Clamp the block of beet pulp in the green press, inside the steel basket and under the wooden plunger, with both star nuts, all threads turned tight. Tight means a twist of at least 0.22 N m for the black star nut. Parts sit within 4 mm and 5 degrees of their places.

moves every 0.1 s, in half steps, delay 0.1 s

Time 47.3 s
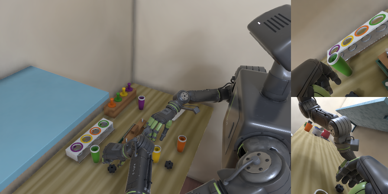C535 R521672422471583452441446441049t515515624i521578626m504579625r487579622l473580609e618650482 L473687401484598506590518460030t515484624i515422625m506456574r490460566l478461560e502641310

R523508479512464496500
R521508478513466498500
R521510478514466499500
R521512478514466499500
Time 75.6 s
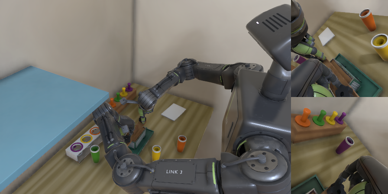C535 R504679462499600502501498600018t510524623i517568626m507545562r490543556l478542551e557621488 L486679427498600501431500428018t523476624i515431625m507455563r490457556l478458551e498628343

Rt503492501i498511500m500499506r500498506l501498505 Lt493510500m500502507r500502506l501502505
Rt503496501i498507500m500500506r500499504l500499504 Lt494505500i500495500m500501508r500502504l500502504
Ri499501500m499500506r500499507l500499503 Lm500500506r500502507l501502504
Rm499500505l500500502 Lt499498500l500501504
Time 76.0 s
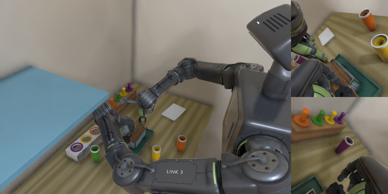C535 R504679462500600502501498600031t514515624i516578626m507544568r490541560l478540554e557621488 L486679427499600501431500428030t517485625i515423626m507457570r490459560l478460555e498628343

R502492497t501489500i500511500m500499504r500499505e494488501 L502490497t499510500i500489500m499499503r500501505l501500504
R502480497t501478500i500519500r500500502l501500502e491472504 L502478497t499521500i500480500r500500502
R501464498503496499500t500480500i500518500m500500501e490460505 L501464494501496498500i501481500m500500501
R504452498506488501500i500511499m500500501l500500502e491452506 L506454490503488495500i501488499
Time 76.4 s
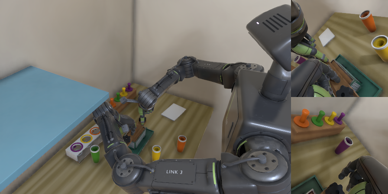C535 R504676462499600502501498600052t515501625i515592626m506543573r490540566l478540557e556615489 L486676427499600501431500427051t515499625i514408626m506456574r490460566l479461559e497626342

R506448499509480501500l500500502e496448510 L514452485507480493500
R510450499512474500500e499448509 L519458477510474492500i500499500
R512454500513472501500e504446512 L525466471512472491500
R515456502512472503500e512448515 L530470467512472491500
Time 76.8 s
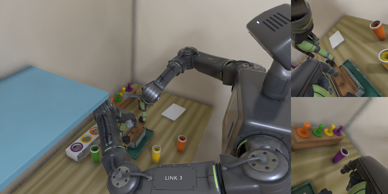C535 R505666462498600509485490598062t515494625i515599625m506544574r490540566l478540559e556604491 L489667424503600507444507417062t515506624i515400625m506457574r490460566l479461559e495628329

R520456503512472503500e517450515 L531472465512472491500
R521458504512472503500e520448513 L533474466512472491500e502510459
R520462505511472505500e525456513 L532478468511472493500e512514435
R517464506511474505500e530468516 L528478470513474494500e513512437
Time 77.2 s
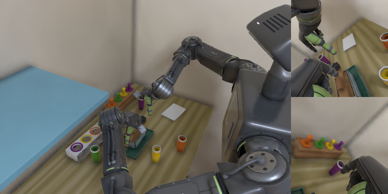C535 R509657464492598518465481592062t515494625i515599625m506544574r490540566l478540559e561593494 L496661417506598517463518409062t515506624i515401626m506457574r490460566l479461559e496631314

R515470502509480505500 L523482474510480495500
R511478502505488503500 L515486483507488497500
R506486501502492501500 L510490492503494499500
hold
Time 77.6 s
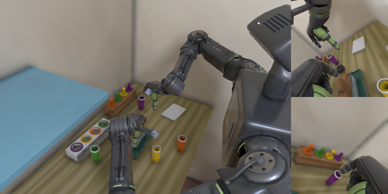C535 R511652465487597521454475585062t515494625i515599625m506544574r490540566l478540559e565591496 L500658413506597524476525406062t515506624i515401626m506457574r490460566l479461559e497632307

hold
L501498498
hold
hold
